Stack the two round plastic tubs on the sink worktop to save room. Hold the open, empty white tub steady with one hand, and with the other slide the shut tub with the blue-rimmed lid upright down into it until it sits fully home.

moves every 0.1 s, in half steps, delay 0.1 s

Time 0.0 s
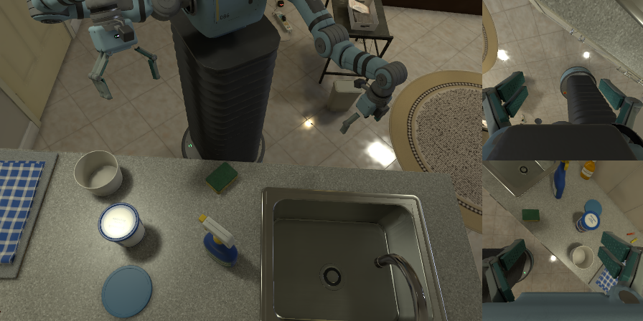C563 R442653375522583449426480436120e384638428 L605715396500600500413500451120e577676446

hold
R503502488500498497500 L496496498498502501500
R508508467501496494500 L491490491498508501500
R511516440499494491500 L483482483497514502500
R514522416498492487500 L478476476495518504500
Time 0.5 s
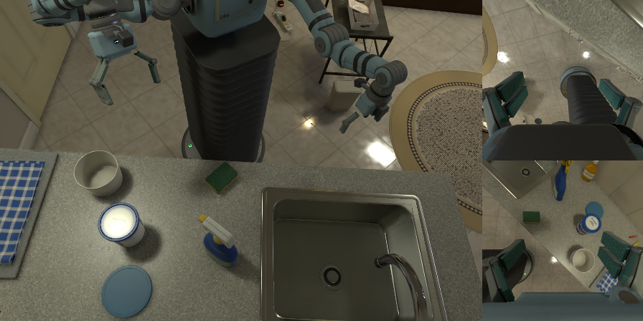C563 R443654370525583450427482434120e385639426 L604714395500600499411499455120e577676446

R514528403496492484500 L473472473494522505500
R514532399493492480500e513536466 L469468471491524504500
R512534400489492478500e520562459 L467466472491524504500
R512538400485492476500e517556468 L467464475491526504500
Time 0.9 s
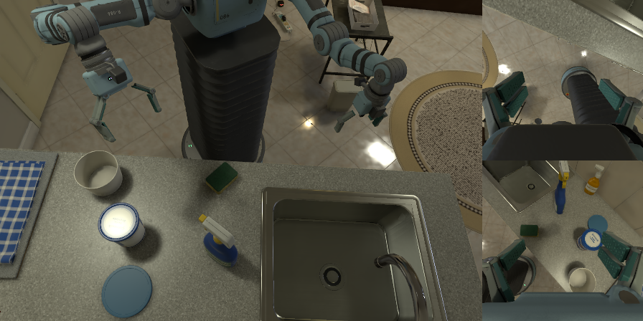C563 R445661350539578451430490429120e388646418 L598708389496600494405495470120e575671444

R509544400483494473500e508532484 L465464476492526506500
R503548404480498472500e505522494 L465464476490526507500
R498552408477502472500e507536493 L466464477489526505500
R494554413475504472500e513560488 L466464477491526504500
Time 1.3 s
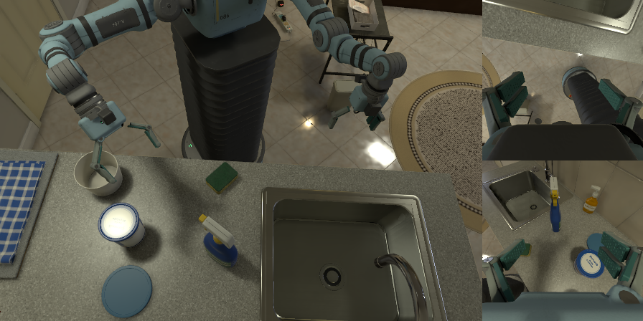C563 R446672331556563446433496426120e390656413 L591700384491599489401490489120e573666441

R493554421473506473500 L466464477491524504500
R491558430471510474500 L465466479491524504500
R489554444472514475500 L463464480488524504500
R484552454474518477500 L464464481488524504500
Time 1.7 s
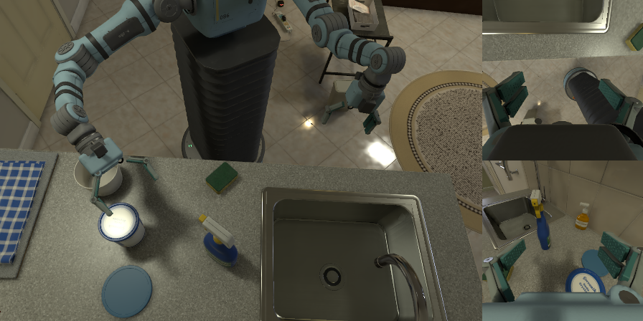C563 R444684315564539434430496429120e394670411 L583693379486598484401487508120e570660440

R483546466475524479500 L466464483488526504500
R480542475476528480500 L464464484488526504500
R477538485479530485500 L463464482488524504500
R474534492483532487500 L463466482490524503500
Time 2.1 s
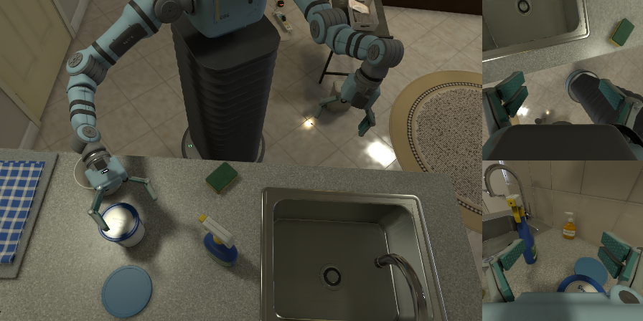C563 R441692309558520421420496440120e396681413 L576686376481596479404487526120e568656439

R477522499485530489500 L467468485490522503500
R478520504493528493500 L472472488490518503500
R479524505498526497500 L476476490491516501500
R482518506499526496500 L473474490491518501500
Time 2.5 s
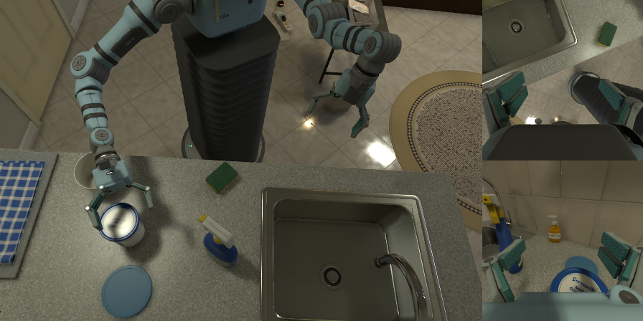C563 R436698308541508409409497459120e395686418 L569679372476594476410488542120e566651438

R481514508500532497500 L467470489490520503500
R480512510503536498500 L462466488488522504500
R479512512508536497500 L462466488485524503500
R481510514510536497500 L462464488485524503500
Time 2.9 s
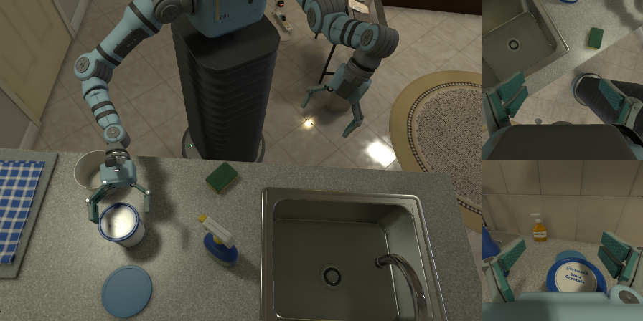C563 R432702310517508402401500483120e396690420 L561672370470591473419491557120e563646438

R482510516512534499500 L460464489485524503500
R483508514514534499500 L461466491487522502500
R483508514516532498500 L464470491487520502500
R486508515514528499500 L470474492488518501500
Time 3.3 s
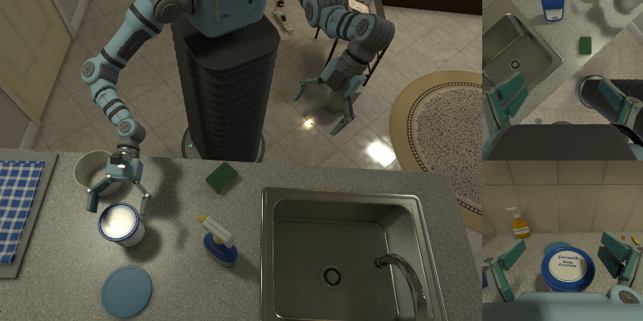C563 R428704313492518402400501509120e399695421 L552665368464588469430496571120e561642438

R491506511513522501500 L478480496491514501500
R495502506509514499500 L486486498494508502500
R498500504504506499500
hold
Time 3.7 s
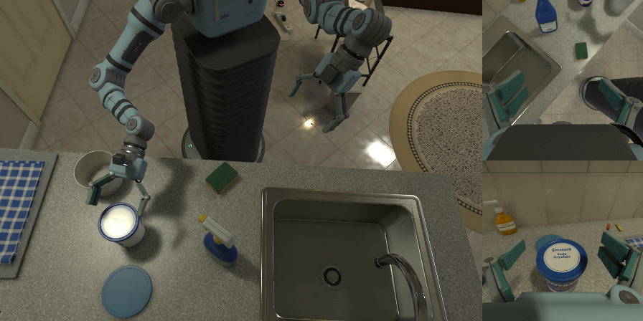C563 R426706316479526406402500522120e404699419 L548661367460586468436500577120e559639438

R500498500 L500500500500500500500
hold
hold
hold
R502520499
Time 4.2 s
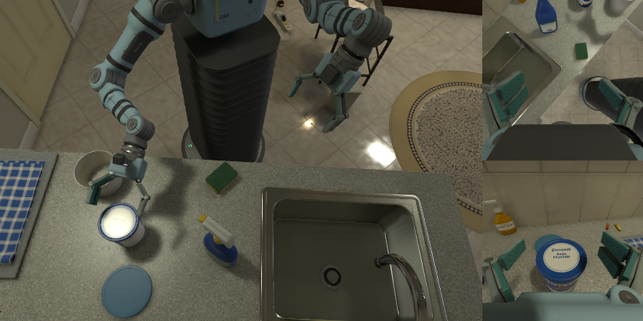C563 R426706316479526406402500522120e404699419 L548662367460586468436500577120e559638438

R502546499
R502574499
R500590497
R501588494499500498500
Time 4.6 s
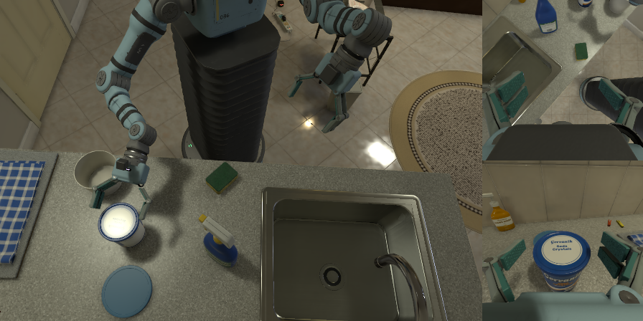C563 R426715315478526406403500522120e408704421 L548661367460586468436500577120e559638438

R500578493
R501564492
R499550491
R499536491
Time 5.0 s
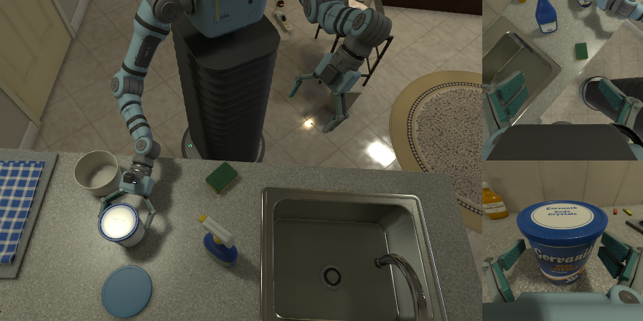C563 R426732313479525406403500522120e416712423 L548662367460586468436500577120e559639438

R499526491
R499512496
hold
R500500500
